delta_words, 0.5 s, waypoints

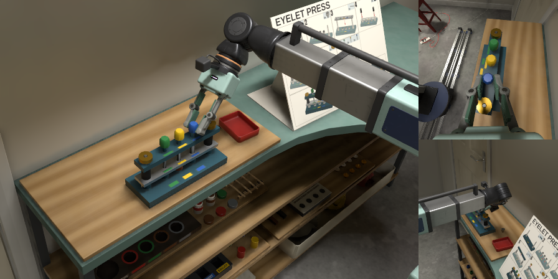R 19 704 847, -41 73 -55, -80 0 60, 21. Camera 842, 5 66 75, 100 -7 0

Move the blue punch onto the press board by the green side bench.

R up 20 tipaway 1 close 10
